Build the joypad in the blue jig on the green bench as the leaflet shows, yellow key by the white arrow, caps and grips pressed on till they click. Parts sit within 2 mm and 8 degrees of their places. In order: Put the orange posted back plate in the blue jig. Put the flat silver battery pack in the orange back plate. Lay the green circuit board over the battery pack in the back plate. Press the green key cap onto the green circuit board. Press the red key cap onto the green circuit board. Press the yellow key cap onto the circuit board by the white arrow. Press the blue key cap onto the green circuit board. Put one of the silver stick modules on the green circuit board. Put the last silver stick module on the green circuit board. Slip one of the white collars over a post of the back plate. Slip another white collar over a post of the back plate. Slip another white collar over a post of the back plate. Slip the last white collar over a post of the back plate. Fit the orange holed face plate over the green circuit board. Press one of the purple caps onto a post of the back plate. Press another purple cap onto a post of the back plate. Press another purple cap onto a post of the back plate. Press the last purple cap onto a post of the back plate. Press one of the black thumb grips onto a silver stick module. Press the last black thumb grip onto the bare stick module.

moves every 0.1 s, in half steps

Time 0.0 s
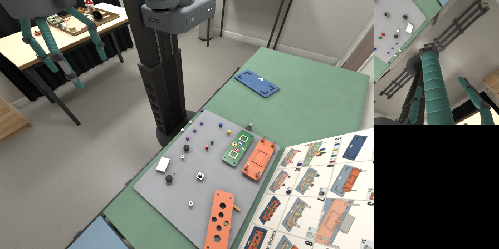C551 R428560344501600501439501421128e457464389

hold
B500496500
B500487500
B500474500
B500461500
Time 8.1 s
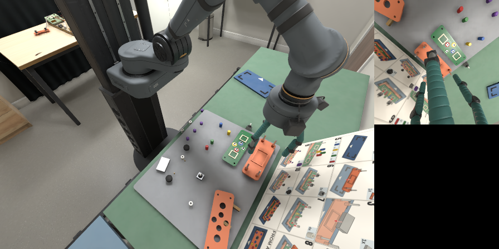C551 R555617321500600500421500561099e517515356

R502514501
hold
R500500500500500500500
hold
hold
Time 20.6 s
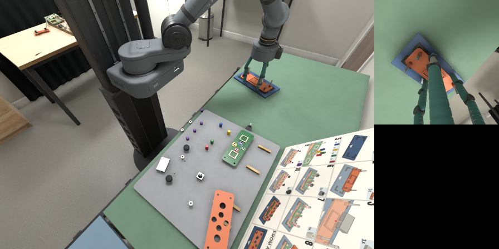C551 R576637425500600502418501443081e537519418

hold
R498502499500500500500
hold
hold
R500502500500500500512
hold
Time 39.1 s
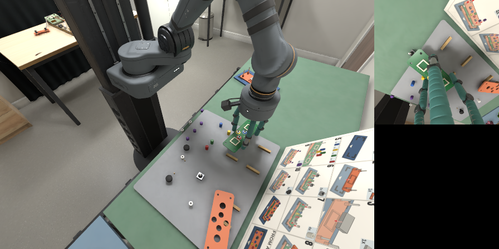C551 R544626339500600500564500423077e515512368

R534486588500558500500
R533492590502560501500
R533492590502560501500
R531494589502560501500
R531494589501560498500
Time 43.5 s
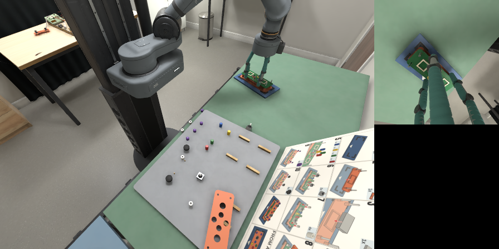C551 R576632425500600500418500443077e530521427

R500508500
hold
hold
hold
R500500500498500499512
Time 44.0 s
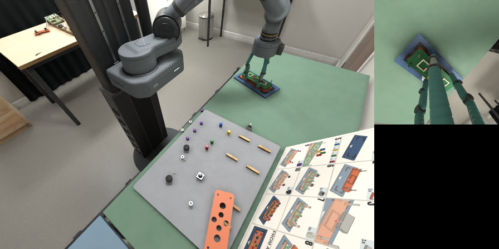C551 R576633425500600500418500443077e531522427

hold
hold
hold
hold
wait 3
R499476497
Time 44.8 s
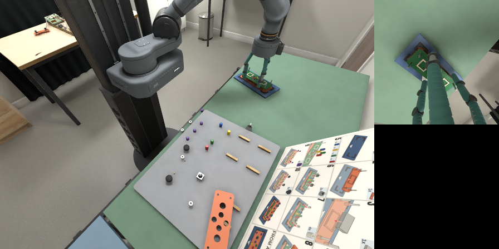C551 R576633425500600500418500443089e531522427

R493456490
R473456463
R453470434501502503460
R443484414501502503460
R437496407502500501460
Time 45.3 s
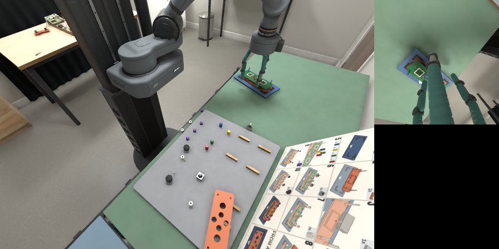C551 R567624413500600500417500444084e523513421

R434502408500500500460
R434500408499500502460
R434500408499500502460
R434502408499500502468
R434502408e474496451
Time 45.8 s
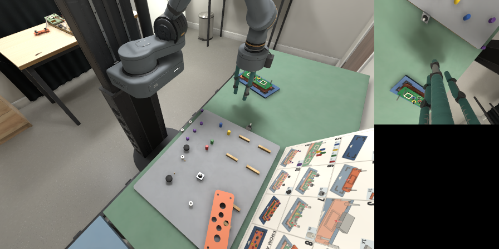C551 R550624389501600501418501443041e514507406

R434502408
R434500408
R435500406
R434502408
R435502411
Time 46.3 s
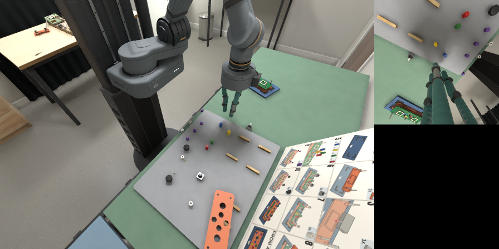C551 R533625364501600501418501443027e507506391

R437500412
R440502415
R448504426
R457506441
R469510457499500502500
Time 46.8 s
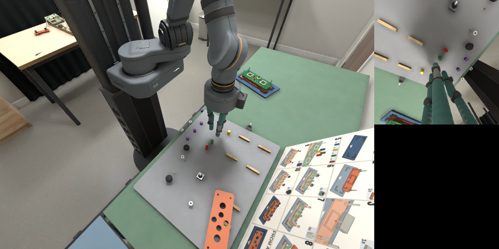C551 R518625343501600501418501443027e501507376

R478514470
R489520482
R495522491
R499514497
hold
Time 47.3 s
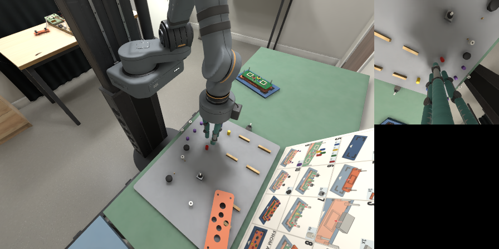C551 R515630338500600501418501443027e501509371

hold
hold
hold
R500514500
R499528502
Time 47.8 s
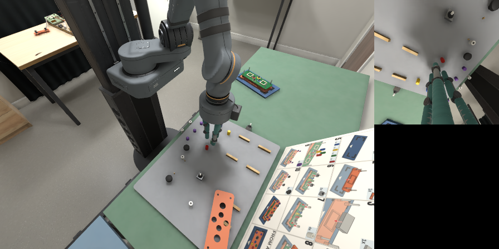C551 R515632338500600501418500443027e501510370

R499532502
R499524502e503518497
Re500512504
hold
R501500498
